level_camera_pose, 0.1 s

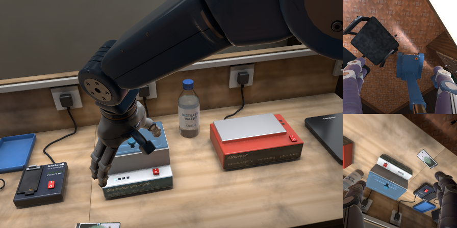R -109 410 475, -6 94 34, -73 19 -65, 126, tips 0 -76 145, 12 74 146, -12 74 146. L -369 333 78, 0 100 0, 59 0 81, 126, tips 0 75 145, 12 -74 147, -12 -74 147. Camera 623, -3 56 83, 100 6 0
R473603369494594534427519435126t500500500i500500500m500500500 L408583270500600500559500581126t500500500i500500500m500500500

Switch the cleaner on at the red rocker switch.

done
